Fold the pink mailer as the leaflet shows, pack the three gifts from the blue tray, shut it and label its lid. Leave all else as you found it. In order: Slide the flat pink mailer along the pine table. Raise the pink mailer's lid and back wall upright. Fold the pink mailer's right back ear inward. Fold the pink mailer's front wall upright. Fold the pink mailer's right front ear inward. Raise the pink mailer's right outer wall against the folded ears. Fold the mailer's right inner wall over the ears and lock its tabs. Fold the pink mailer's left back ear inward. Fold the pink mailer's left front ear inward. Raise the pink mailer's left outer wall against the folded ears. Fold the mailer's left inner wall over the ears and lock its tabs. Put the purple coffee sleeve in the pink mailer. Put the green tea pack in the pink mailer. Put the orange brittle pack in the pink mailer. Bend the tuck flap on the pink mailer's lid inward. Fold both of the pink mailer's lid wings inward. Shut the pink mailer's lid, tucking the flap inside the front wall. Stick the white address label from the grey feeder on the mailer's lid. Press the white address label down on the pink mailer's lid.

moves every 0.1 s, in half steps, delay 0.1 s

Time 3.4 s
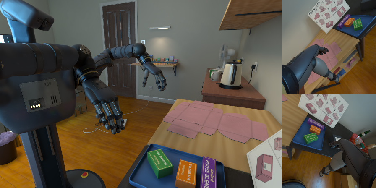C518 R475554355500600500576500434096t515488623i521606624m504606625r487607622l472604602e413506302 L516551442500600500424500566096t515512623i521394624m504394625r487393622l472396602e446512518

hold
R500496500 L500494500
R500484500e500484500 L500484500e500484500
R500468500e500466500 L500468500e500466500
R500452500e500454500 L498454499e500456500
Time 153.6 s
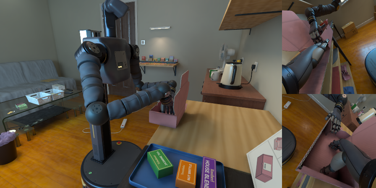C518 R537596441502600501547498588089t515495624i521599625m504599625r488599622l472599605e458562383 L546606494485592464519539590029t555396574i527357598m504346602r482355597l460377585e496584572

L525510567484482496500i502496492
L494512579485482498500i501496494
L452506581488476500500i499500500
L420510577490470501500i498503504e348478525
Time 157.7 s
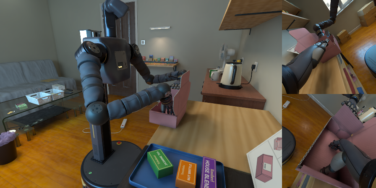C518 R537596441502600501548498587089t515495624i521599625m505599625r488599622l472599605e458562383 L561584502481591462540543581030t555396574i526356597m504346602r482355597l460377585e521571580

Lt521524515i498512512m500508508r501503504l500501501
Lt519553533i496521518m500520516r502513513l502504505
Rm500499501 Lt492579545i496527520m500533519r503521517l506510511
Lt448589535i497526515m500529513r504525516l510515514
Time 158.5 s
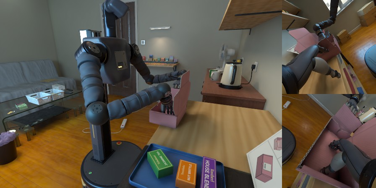C518 R537596441502600501548498588089t515494624i521599625m505599625r488599622l472599605e458562383 L561584501481591462540542581096t523507625i521397625m504389625r487386619l470393600e521571580

Rt500510502 Lm500504500l502503502
Lr500501500l501501501
Rm500498502 Lt498501500m500499500
hold
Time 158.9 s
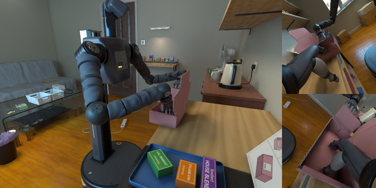C518 R537596441502600501548498588089t514494624i521599625m504599625r488599622l472599605e458562383 L561584501481591462540542581096t516512623i521398625m504397625r487394621l472396602e521571580

Lm500498500
Rm499498501 Lm500498499
Rt501510502 Lt500498501i500499500m500501500r500502500l500502501
L504484484494502503500t500495502i500502500m500504500r500506500l500504502
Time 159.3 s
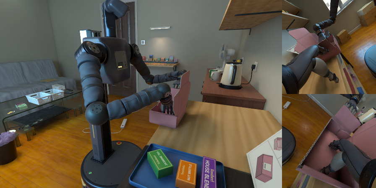C518 R537596441502600502548498588089t514495624i521599625m504599626r488599622l472599605e458562383 L561584501481591462540542581096t515512623i521398625m504396625r488393621l472397603e521571580

L507460463486504508500
L507452451482504511500i500499500m500500499
L502458451483504509500t500490502i500503501m500502500r500506500l499501501
L496474454490504506500t500479503i499510502m500505500r500506500
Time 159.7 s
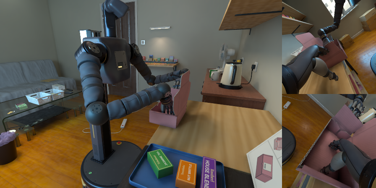C518 R537596441502600502548498588089t514495625i521599625m504599626r488599622l472599605e458562383 L561576494476585454540552575093t515507624i521399626m504400625r488399621l473403606e524571575

Rt501509501m500499500 L489486457494502503500t501467501i499516502m500510500
L486498460t501465498i499517501m500510500r500502500l500501500
L483506461t501476496i500514500m500507500r500503500l500503501
L484510463t499515498i501500497m500505500r500510500l500506502
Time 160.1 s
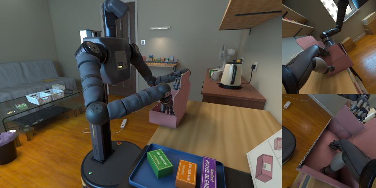C518 R537596441502600501548498588089t514494624i521599625m504599625r488599622l472599605e458562383 L558573485473583451540556573041t516470626i520419628m504411625r488406621l472405607e526573569

Rt502509502 L485512469t499527500i501491498m499500500r500507500l500503501
Rm499498501 L488514473t499525500m500497500r500503500l501502501
L490518476t500506499i500498499m500502500r500504500l501502501
L491518479t500499499i500499499m500503500r500502500l500505501
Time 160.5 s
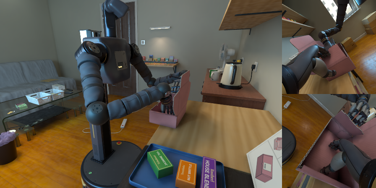C518 R537596442502600501548498588089t515494624i521599625m504598625r488599622l472599605e458562383 L555575479474583451540556573063t515492625i521416626m504412625r488413621l472408608e525575566

L492520482t500498500
L494524483m500502500
L495524484503500499500t500498500i500502500m500502500r500502500l500501500
L497524485505500498500i500502500m500501500r500504500l500504500
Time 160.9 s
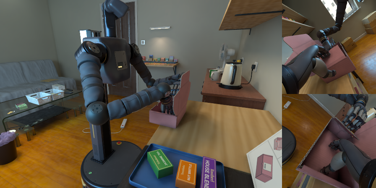C518 R537596442502600501547498588089t515494624i521599625m504599625r488599622l472599605e458562383 L553579476473583450540556573060t515490624i521416625m504415625r488415621l472414609e523577564

L498524487506500497500t500489499i500506500m500502500r500506500l500506500
L501524489510500494500t501479498i500511500m500506500l500504500
L502524488517500491500t502470494i500517498m500509499r500504500l500504500
L503524490526500487500t502478495m500509499r500505500l500504500
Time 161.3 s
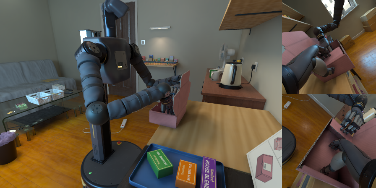C518 R537596442502600501547498588089t514495624i521599625m504599625r488599622l472599605e458562383 L553584474476586456542550576042t516478624i521422625m504420625r488421621l472419609e523577563

L498526487530500483500t500488497i500508499m500504500
Rt503509501 L495526484529500484500t498498500i500501500m500499501
L494526485523500488500t499504502i500498501m500496501
L497524489521500491500t500501501i500497501
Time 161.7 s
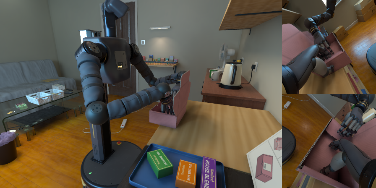C518 R537596442502600501547498588089t514494624i521599625m504598625r488599622l472599605e458562383 L553587474487596474546529584032t516474623i521429624m504425625r488426621l472423609e528574562

Rm500499502 L499520493521500491500t501492499i500504500m500504500r500502500l500502500
Rt503509502 L500518496524500486500r500506500l500506500
L501518498528500483500t501491498i499506499
Rt503510502 L503520502528500486500t501489498i499506500m500503500r500505500l500505500
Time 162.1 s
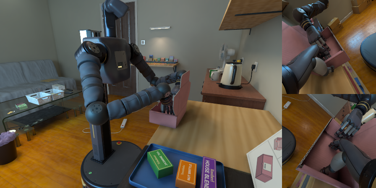C518 R537596441502600502547498588089t515494624i521599625m504599626r488599622l472599605e458562383 L553591473496599490548511587031t516474623i521429625m504427625r488429621l472427609e531572560

L504516500523500488500t501490498i500506500m500503500l500503500
L504512500514500492500t501490498i500506499m500504499l500503500
Rm499499500 Lt501489497i500507498m500504499r500501500l501503500
Lt501488497i500508498m500504499l501503500
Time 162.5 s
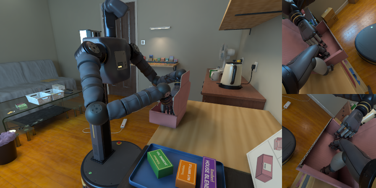C518 R537596441502600502547497588089t515495624i521599625m504599626r488599622l472599605e458562383 L553593474503600504548495588023t517469623i521432625m504431624r488432621l472431609e534570558

Lt501487496r500502500
L503506502498500503500t501486496i500509498
L503504502492500507500t501485495i499510498m500504499
L504502505482500513500t501484495i499511498r500503499e478514515
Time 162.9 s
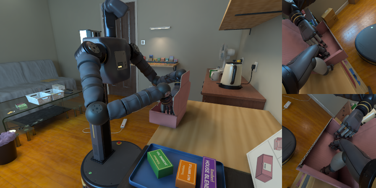C518 R537596441502600501547498588089t515495624i521599625m504599625r488599622l472599605e458562383 L554593474502600502548497588022t517468623i521432625m504431625r488433622l473434609e534570558

Rm500498501 L506502506472500517500t502483494i500511497m500505499l500501500
L506500506466500520500t502482494i500512497m500505499r500503499
L506498506466500520500t502481493i500513496m500505499l500502500
Rm499498501 L504498505471500516500t502480493i499514496m500506498
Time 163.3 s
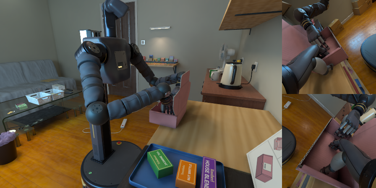C518 R537596441502600501547498588089t515495624i521599625m504599625r488599622l472599605e458562383 L554592475490598481547521586018t516466622i521434625m504433625r488433621l473435609e529573562

Rt503509502 L505498503480500512500t503479492i499514496r500503499
L504500500494500503500t503478491i499515495m501506498r500504499
L502502497510498494500t503477491l500503499
L500504496523498488500t503476490i500516495m500507498
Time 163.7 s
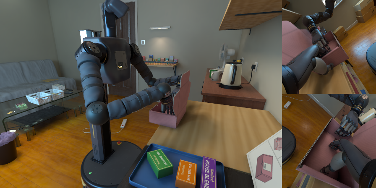C518 R537596441502600501547498588089t515495625i521599625m504599625r488599622l472599605e458562383 L554592476485595472546532583017t516466622i520434625m504433625r487434621l473434610e526575564

L501508494531500485500
L501514494535500483500t504473488i500518494m500508498
Rt503508501 L500518496535498483500t504471487i499518494
L499522497529498484500
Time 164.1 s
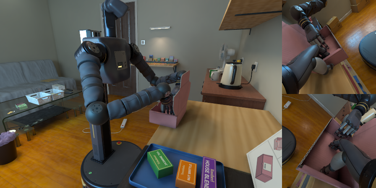C518 R537596441502600501547498588089t515495625i521599625m504599625r488599622l472599605e458562383 L554592475497600492548508587017t517467623i522435625m504435624r488435621l473437609e531572561

L503524499526500487500t504468485
L503524502518500492500t503468485i499518494m501508497r500502500
hold
Rt504507501
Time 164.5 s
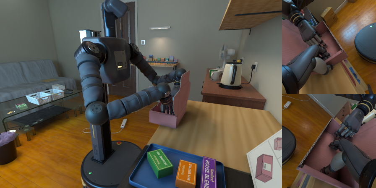C518 R537596441502600501547498588089t514495624i521599625m504599625r488599622l472599605e458562383 L553592474505600504548494587017t517469624i521437624m504435624r488437621l472437609e535570558

Rm500497500 Li499517495m500508498r500503500
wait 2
Rt504508502m500497501 L509518508487498511500
L510512510467500523500
L510510510461500524500r501504499
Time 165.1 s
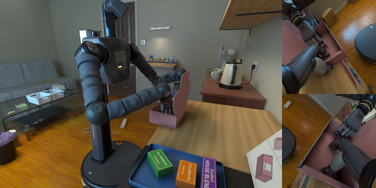C518 R537596441502600501547498588089t515495624i521599625m504599625r488599622l472599605e459562383 L553592475502600500548499588017t516468624i520437624m504436624r487437621l472437609e534570559

Rm500497501 L508506507468498521500
L507504504475498516500t503471487i500520493m501510496r501507498e470518508
L503502502480498512500
L503500499486500508500
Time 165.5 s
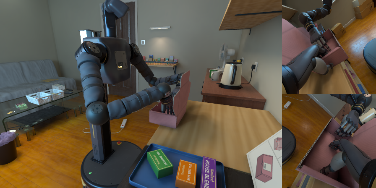C518 R537596442502600501547498588089t515494624i521599625m504598625r488599622l472599605e458562383 L554592476487596475546528584013t516464622i520437625m504436625r488436622l472436609e527574564

L502500497493500505500t503474488m500506497r500506498l500503500
L499500493504500497500t503473488i499515494m500506498
L498500492517498491500l501503500
Rt503510502 L497504489526500487500l501504499
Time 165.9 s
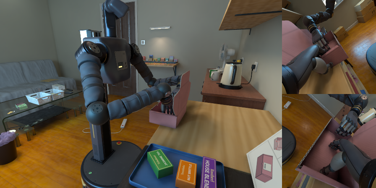C518 R537596442502600501547498588089t515494624i521599625m504598625r488599622l472599605e458562383 L554592476485595471546532583005t516462622i520443623m505441623r488441621l472437609e526575564

L497508489533500482500t504474488
Rm499499502 L495514488540500479500
L496520486542498478500l500501500
L497522489536498481500i501514495l500499501
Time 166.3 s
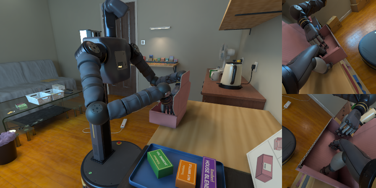C518 R537596442502600501547498588089t515494624i521599625m504598625r488599622l472599605e458562383 L554592476498600494548506587004t516461622i519443623m505442623r488442620l473440608e532571561

L499524490528500486500t503472486
L499524493518500492500
hold
Rm500499500
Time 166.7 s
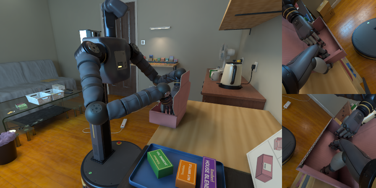C518 R537596441503600501547497588089t515495625i521599625m504598626r488599622l472599605e458562383 L554593475509599514547483587004t517463623i522444623m505443622r488443620l473439609e537568556

Rt504508501
hold
hold
R497522496 L499518497
